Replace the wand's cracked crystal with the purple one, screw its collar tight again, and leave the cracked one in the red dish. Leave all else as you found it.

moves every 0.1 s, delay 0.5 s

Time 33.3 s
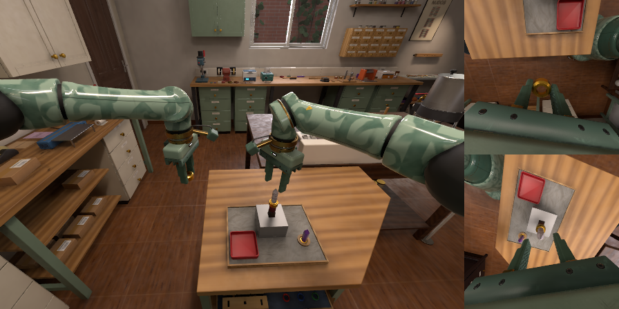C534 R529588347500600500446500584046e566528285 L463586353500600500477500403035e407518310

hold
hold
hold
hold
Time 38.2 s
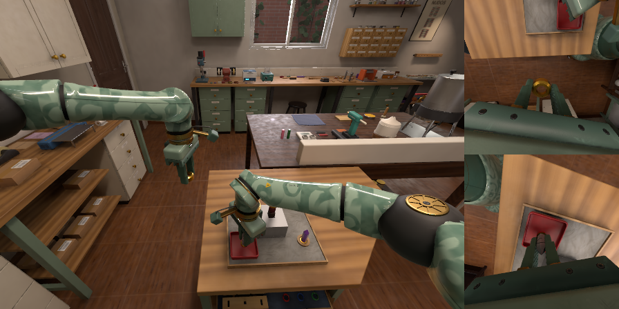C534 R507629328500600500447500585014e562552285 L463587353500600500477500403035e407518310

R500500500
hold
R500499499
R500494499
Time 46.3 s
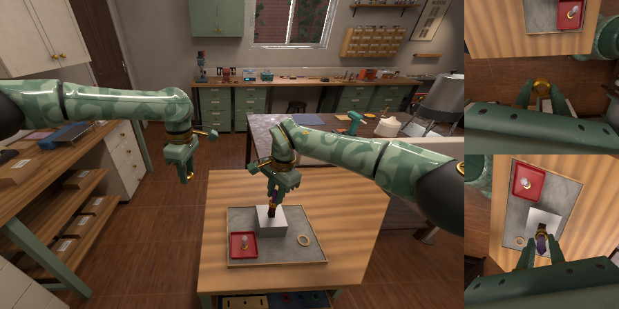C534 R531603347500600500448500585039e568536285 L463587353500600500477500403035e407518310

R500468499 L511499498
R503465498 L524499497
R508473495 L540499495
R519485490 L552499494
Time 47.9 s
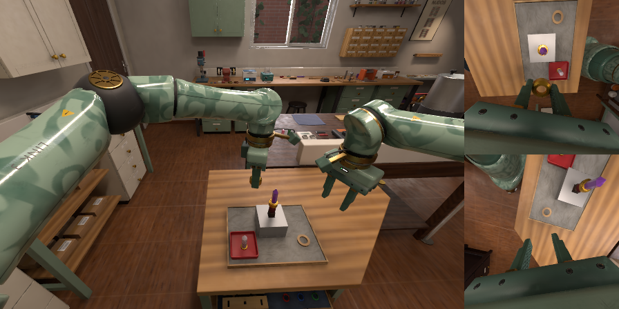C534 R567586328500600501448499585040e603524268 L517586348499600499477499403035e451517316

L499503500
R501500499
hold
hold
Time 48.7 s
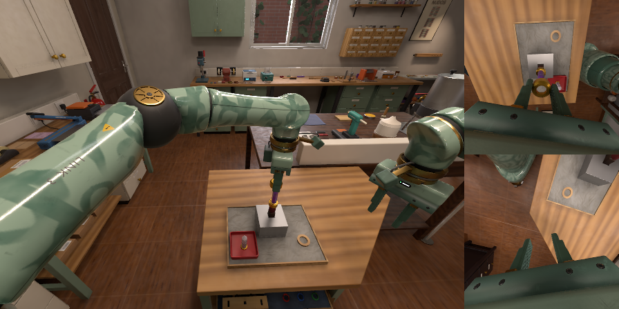C534 R588586317500600500448500585040e618523252 L529588347500600500477500403035e466522313

L500500500
L501502500
L502508500
L502514500
L501520500
L500524500
L499525499
L499524499
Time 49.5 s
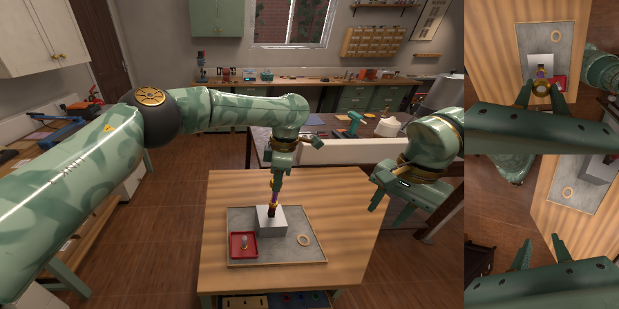C534 R587586317500600500448500585040e618523252 L529589347500600500477500403035e466522313

L500517499
L500510500
L500507500
L499507500
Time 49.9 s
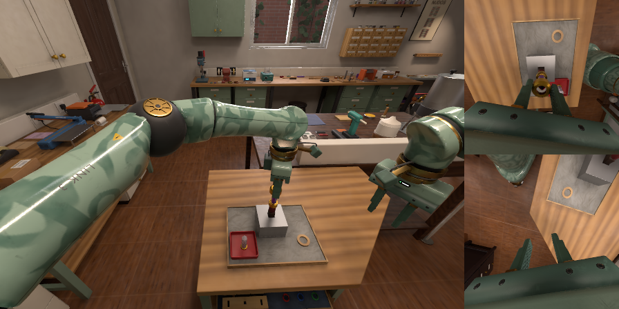C534 R587586317500600500448500585040e618523252 L530597347500600500477500403035e467527314

L499505500
L500504499500503500500
L500502499500520500500e501503500
L500502499500539499500
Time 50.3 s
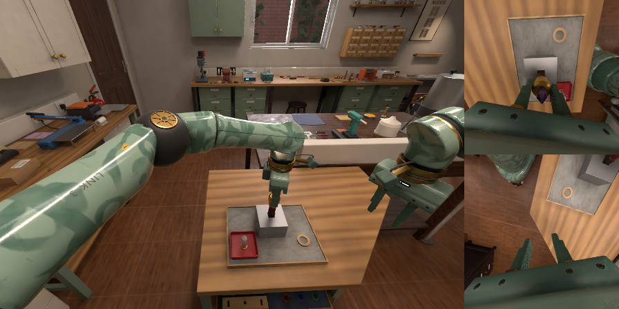C534 R587586317500600500448500585040e618523252 L530605347500600500477500403035e468532314

L499502499500553499500
L499502499500560499500
L499501499500562499500
L499501499501562499500e496509502
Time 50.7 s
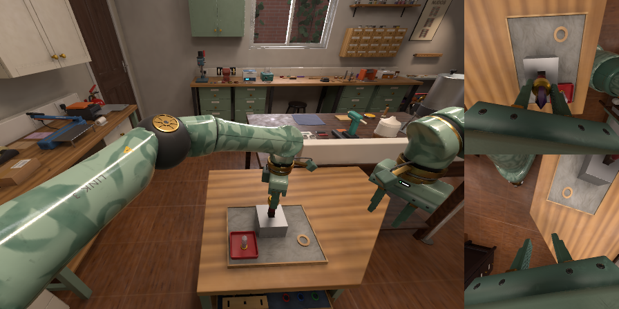C534 R587586317500600500448500585040e618523252 L530607348500600500476500403035e468533314

L499501500501562499500
L499501500501563499500
L499501500501563499500
L499501501501563499500
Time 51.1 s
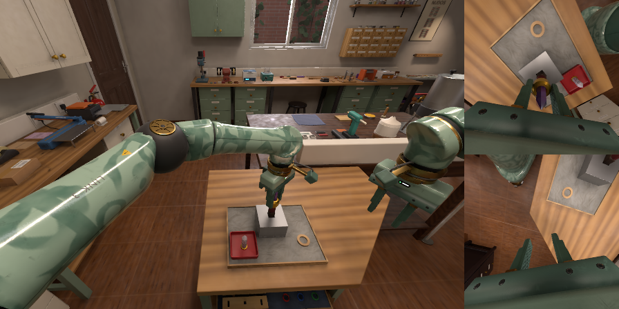C534 R587586317500600500448500585040e618523252 L530607347500600500414500450035e466538315

L499501501500562499500e499509500
L499501501500562500500
L499501501501563500500
L499501501501563499500
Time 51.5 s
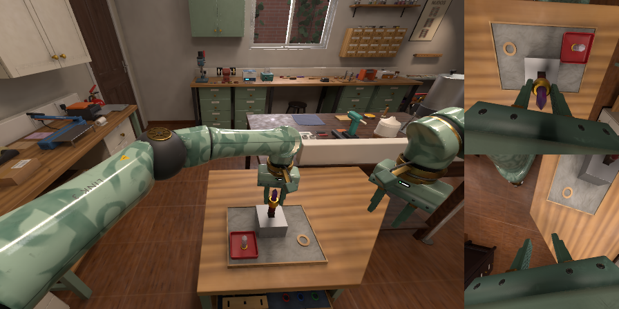C534 R587586318500600500448500585040e618523252 L529607347500600500403500525035e465541316

L499501501501562499500
L500501501501562499500
L500500502502563500500e502506498
L500500501502563500500
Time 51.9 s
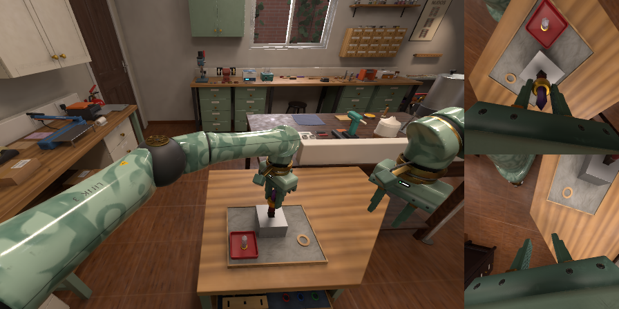C534 R587586317500600500448500585040e618523252 L529607347500600500459500591035e464545316

L501500501501562499500
L501500500501562499500
L501500500501562499500
L501500500501562499500
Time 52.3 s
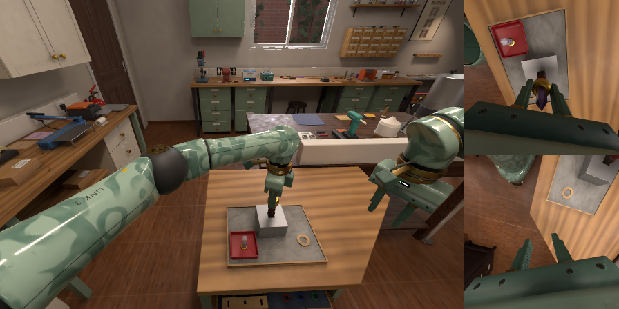C534 R587586317500600500448500585040e618523252 L529608348500600499546501589035e464549315

L501500500501561499500e501504499
L501500500501562499500
L501500500501562499500
L500500500501561499500
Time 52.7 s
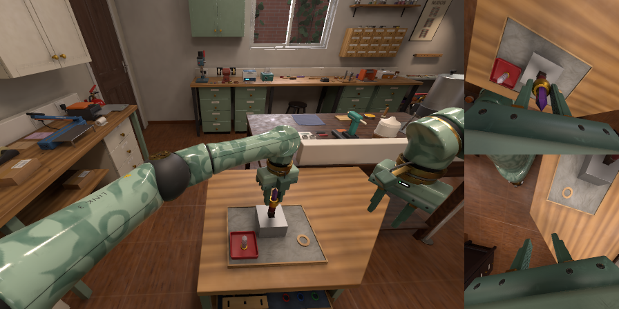C534 R587586318500600500448500585040e618523252 L529608348500600500598500519034e465552314

L500500499501557499500
L500500500501549499500
L500500500501530500500
L500500500501512500500
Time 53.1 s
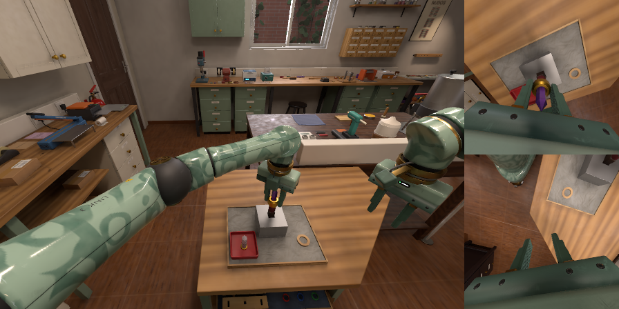C534 R587586318500600500448500585040e618523252 L530608348500600500576500435034e466555314

hold
hold
L499500501501486500513
L499500501501472500500
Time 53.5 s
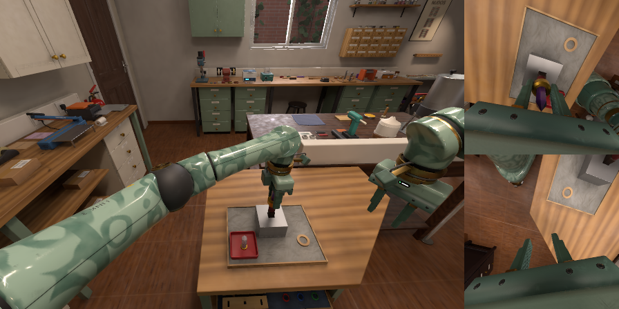C534 R587586318500600500448500585040e618523252 L530608347500600499505499400034e467558313

L500500500500456500500
L500499499499445500500e498492503
L500499499499440501500
L500499499500439501500
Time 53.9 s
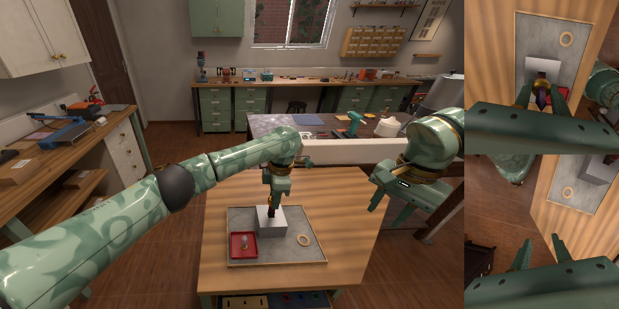C534 R587586318500600500448500585040e618523252 L530608347500600499494499400034e467558313

L500499499500438500500
L499499499500438500500
L499499500499438500500
L499500500499438501500
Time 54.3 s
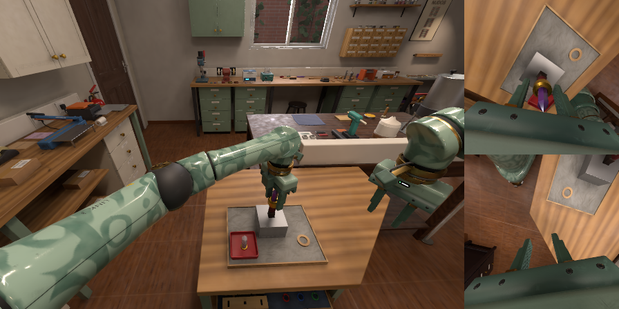C534 R587586317500600500448500585040e618523252 L530608348500600500550500414047e466556313

L500500499499438501500e498490501
L500499499499439501500
L499499499499439500500
L499499499499438500500
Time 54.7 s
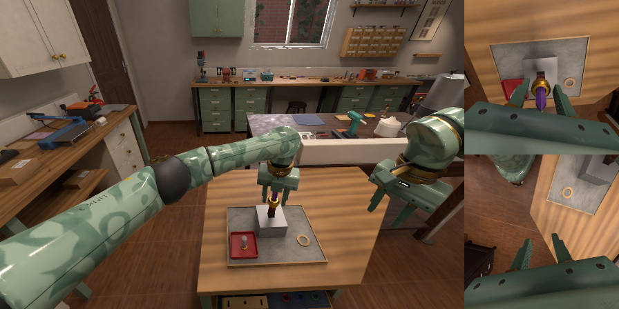C534 R587586317500600500448500585040e618523252 L530608348500600500599500485047e465554314

L499499499499438501500
L500499499499438501500
L500499499500438501500
L500500499500438501500e500489500
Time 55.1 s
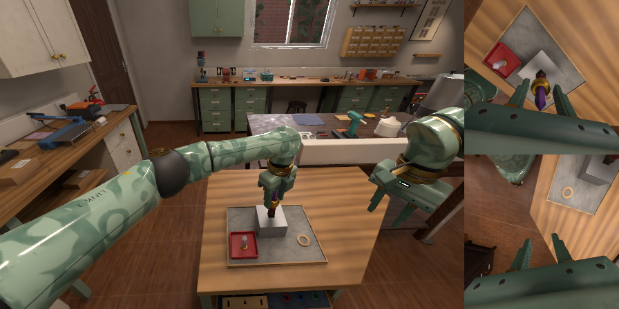C534 R587586317500600500448500585040e618523252 L529608348500600500573500568047e465550315

L499499500499439500500
L499499500499441500500
L499499500499453501500
L500500499500471500460
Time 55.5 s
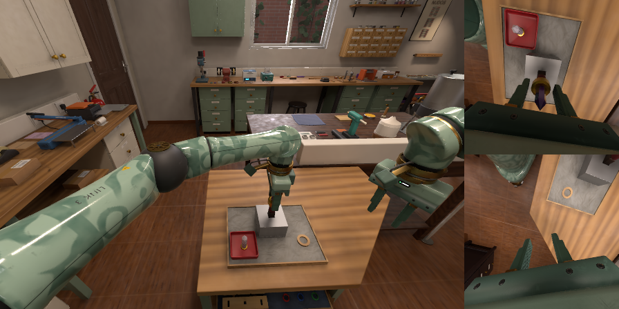C534 R587586317500600500448500585040e618523252 L529608348500600500492500600047e465547315

L500499499500494500460
L499499499500516500460
L500500499500538500500
L500500500501553499500e500506501
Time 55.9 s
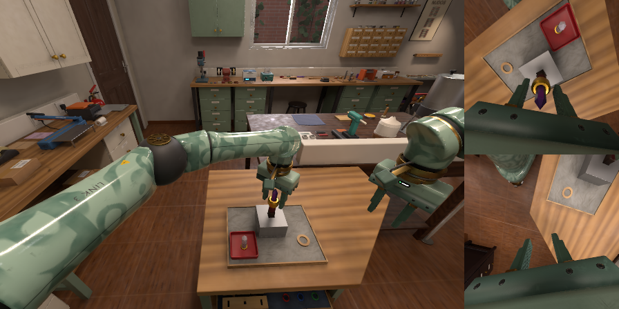C534 R587586317500600500448500585040e618523252 L529608348500600500418500557047e465543316

L500500500501560499461
L499500500501562499500
L499500500501562499500
L499500500501562500500
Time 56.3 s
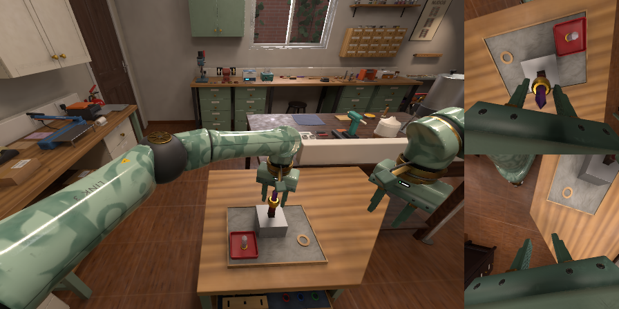C534 R587586317500600500448500585040e618523252 L529608348500600500411500545047e465543316

L499500500501561500500
L500500500501561500500e500506498
L500500501501562499500
L500500501501562499500
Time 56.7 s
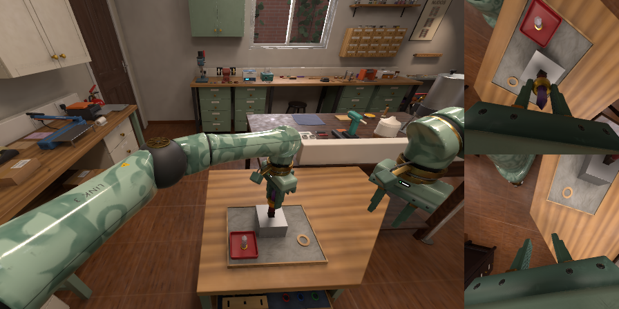C534 R587586317500600500448500585040e618523252 L529608347500600500472500596035e464546316

L500500500501562499500
L500500500501562499500
L500499500501562499500
L500499500501562499500e500504499
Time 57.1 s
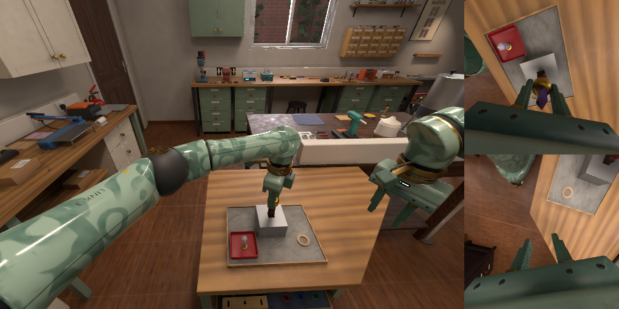C534 R587586317500600500448500585040e618523252 L529608347500600500557500582035e464550315

L500499500501561499500
L500499500501561499500
L500499500501562499500
L500499500501560499500
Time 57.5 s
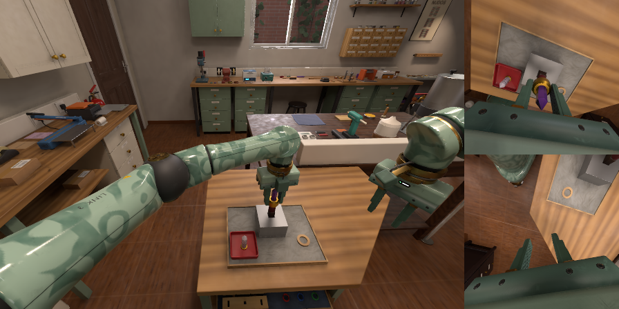C534 R587586317500600500448500585040e618523252 L529608347500600500600500506034e465553314

L500499501501550499500
L500499501501537500500
L499499500501520500500
hold
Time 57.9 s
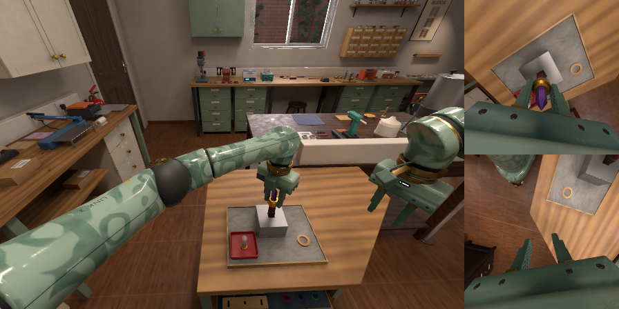C534 R587586317500600500448500585040e618523252 L529608347500600499567499426034e465556314

L499499500501501500500
L500499501501500500500
hold
hold
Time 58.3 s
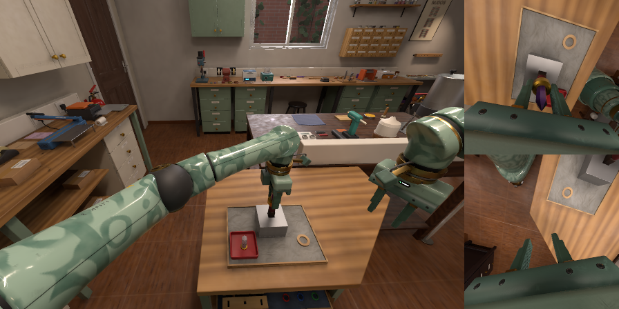C534 R587586317500600500448500585040e618523252 L529608348500600499501499400034e466558313

hold
L499499500501492500513
L499499500501481500500
L500500499500464500500e498494503
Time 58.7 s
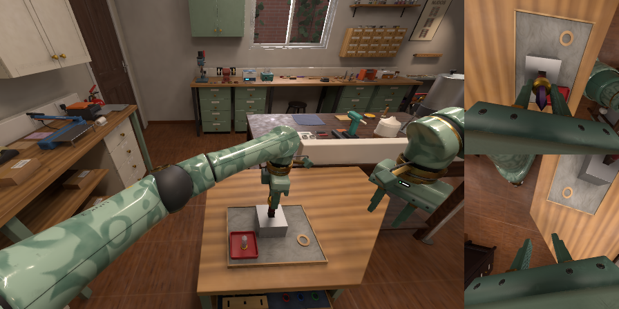C534 R587586317500600500448500585040e618523252 L529608348500600499494499400034e466558313

L500500499500449501500
L500499500500441501500
L500499500500439500500
L499499500499439500500
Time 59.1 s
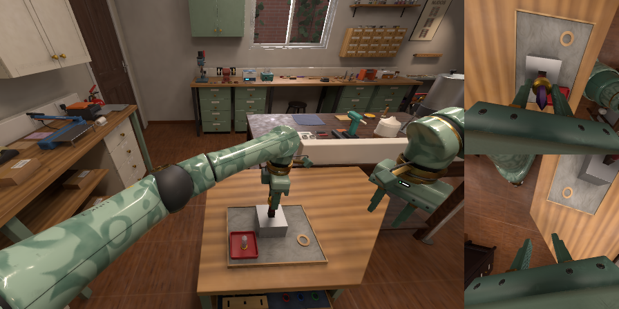C534 R587586317500600500448500585040e618523252 L529608348500600499502499400047e466558313

L499500499499439500500
L500500499499439501500
L501499499499439501500
L500499499499439501500
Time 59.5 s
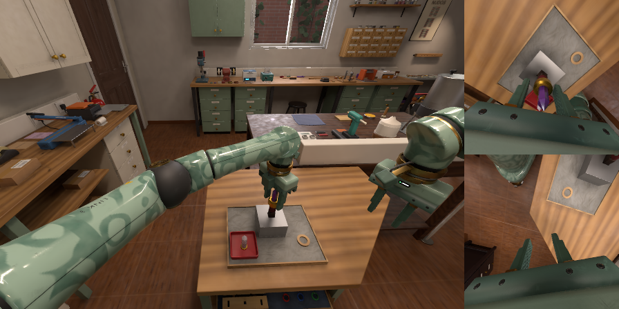C534 R587586317500600500448500585040e618523252 L529608348500600500560500420047e465556314

L499500499500439501500e498490502
L499499499500439500500
L500499499499439500500
L500499499499439500500
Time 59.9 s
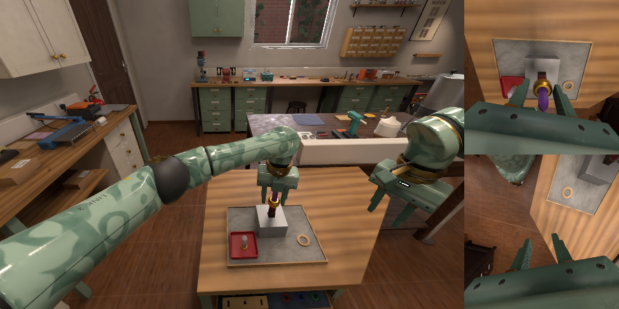C534 R587586317500600500448500585040e618523252 L529608348500600500600500496047e465553314

L500500499499439501500
L500500499499439501500
L500499499499439501500
L500499499500439501500e500489500
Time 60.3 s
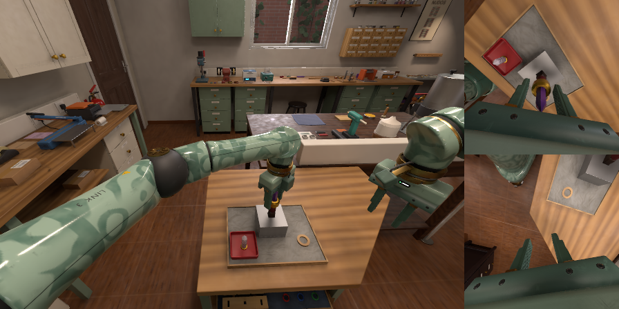C534 R587586317500600500448500585040e618523252 L529608348500600500566500575047e464550315

L500499500500439500500
L500500499499440500500
L499500500499439500500
L499500499499439501500
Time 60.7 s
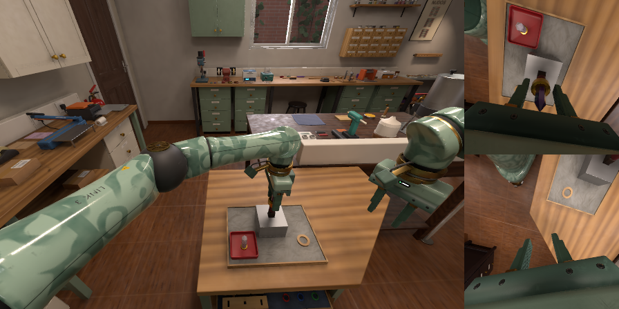C534 R587586317500600500448500585040e618523252 L529608348500600500484500599047e465547315

L500499499499439501500e503487499
L500499499500439501500
L500499500500439501500
L499499500499439500500
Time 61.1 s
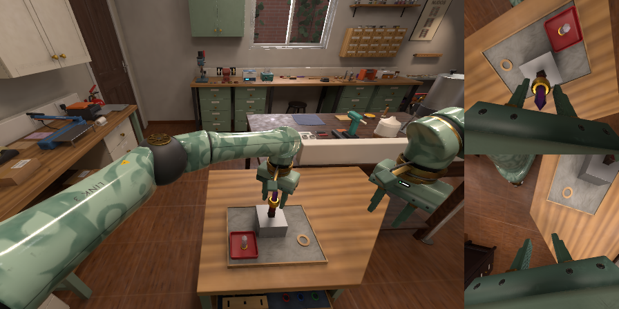C534 R587586317500600500448500585040e618523252 L529608348500600500413500550047e465543316

L499500500500442500500
L499499499500454501500
L500499498500471501460
L500499500500494500460
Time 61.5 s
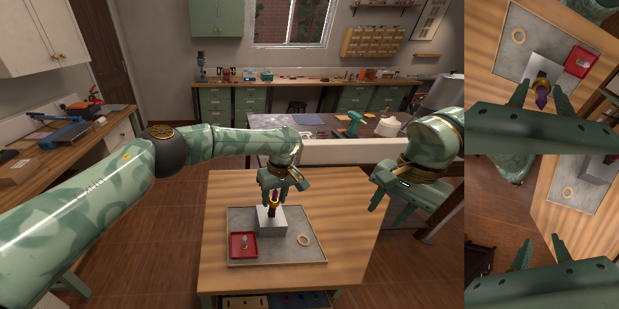C534 R587586317500600500448500585040e618523252 L529608347500600500407500464047e466538315

L500500500500516499464
L500500500500538499500e499505501
L500500499500553499500
L500500499501560499500
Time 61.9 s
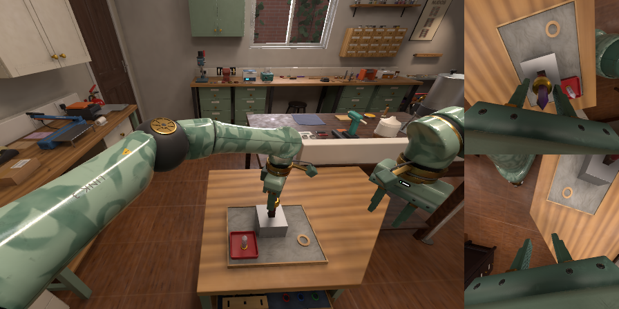C534 R587586317500600500448500585040e618523252 L529608348500600500461500408047e467535315

L500499500501561499500
L500499500500561499500
L500499500500561499500e498508500
L500499499501561499500
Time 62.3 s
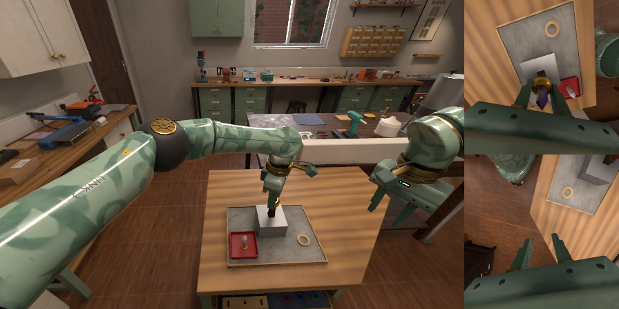C534 R587586317500600500448500585040e618523252 L529608348500600500438500422035e467536315

L500499499501561499500
L500499500500561499500
L500499500500561499500
L500499499501561499500
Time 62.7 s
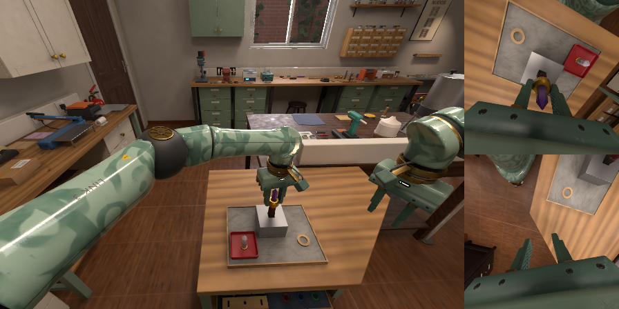C534 R587586317500600500448500585040e618523252 L529608348500600500401500488035e466540315

L500499499501561499500e499506500
L500499500500561499500
L500499500500561499500
L500499500501561499500
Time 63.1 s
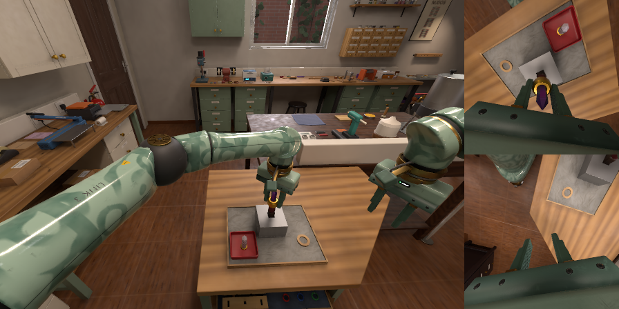C534 R587586317500600500448500585040e618523252 L529608348500600500428500569035e465544315

L499499500501561499500
L499499500501561499500
L499499500501561499500e500505499
L500499500501561500500
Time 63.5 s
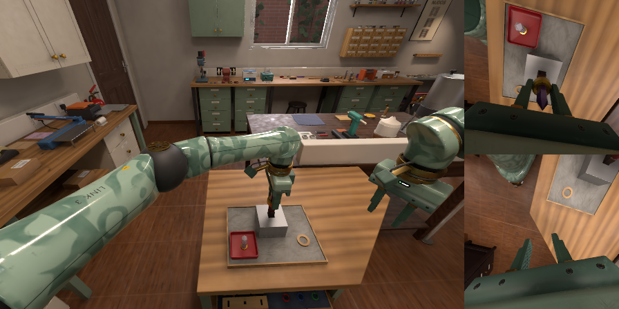C534 R587586317500600500448500585040e618523252 L529608348500600500507500600035e465548315

L500499500501561500500
L500499501501561499500
L500499501501561499500
L500499501502561499500
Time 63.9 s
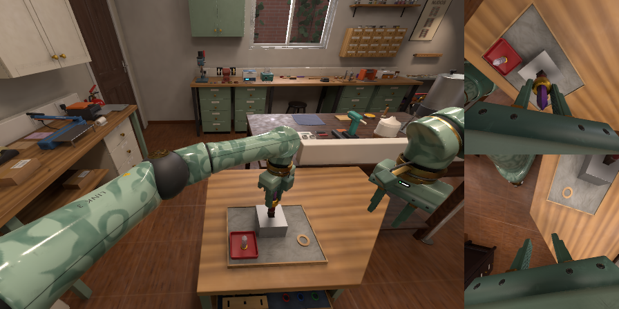C534 R587586317500600500448500585040e618523252 L529608348500600499582500557035e465552315

L500499501502560499500e499504500
L500499500501561499500
L499499500501558500500
L499499500501544500500
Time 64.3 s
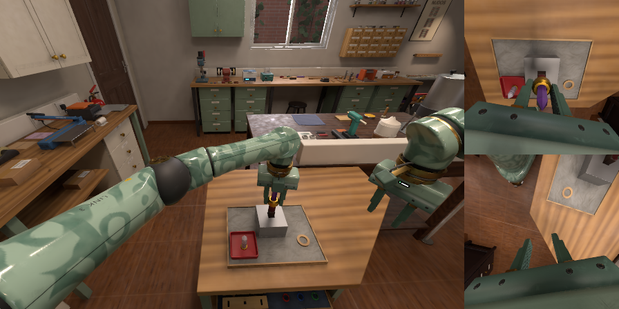C534 R587586318500600500448500585040e618523252 L529609348500600499596500473035e465555314

L499499500501528500500
L500499500501513500500
hold
hold
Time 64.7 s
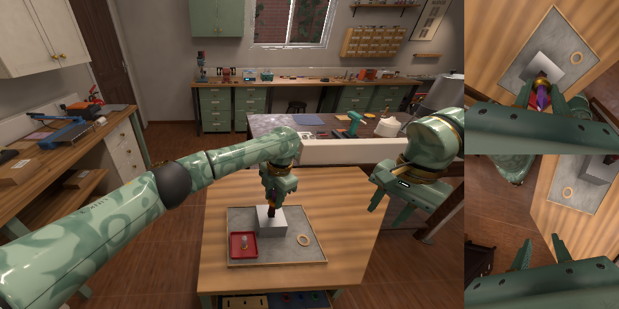C534 R587586317500600500448500585040e618523252 L529608347500600500540499408035e465557313

L500499500500492500513
L500499500500482500500
L500499500500465500500
L500500499500450500500
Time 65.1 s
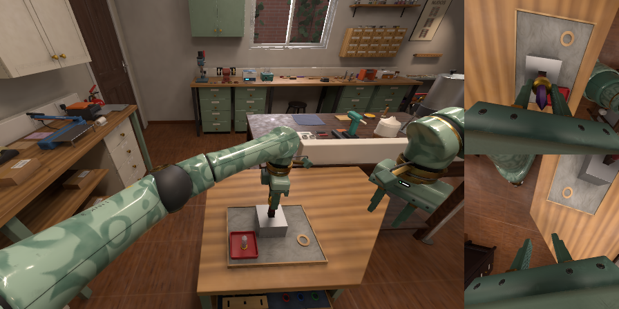C534 R587586317500600500448500585040e618523252 L529608347500600500495500400035e466558313

L499500499500442500500
L499500499499441501500e498492503
L500499500499441501500
L500499500499440501500
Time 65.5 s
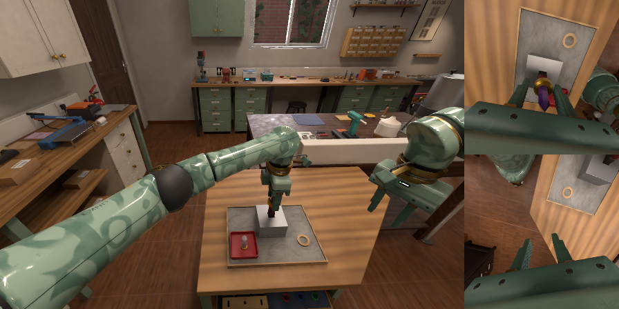C534 R587586317500600500448500585040e618523252 L529608348500600500507500400048e466558313

L500500499500440500500
L499499499500440500500
L499499499499441500500
L500499499499441501500
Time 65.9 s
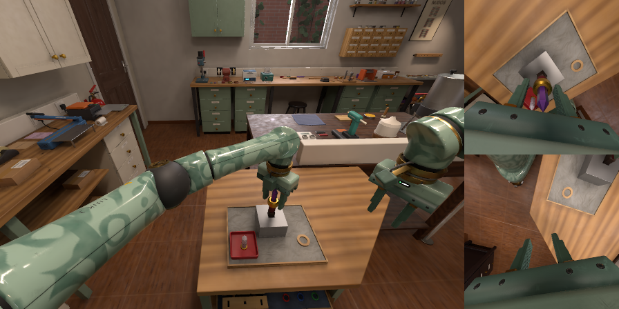C534 R587586317500600500448500585040e618523252 L529608347500600500575500434048e465556314

L500500500499441501500
L500500499499440500500e500489502
L499500499499440500500
L500498499499443501500
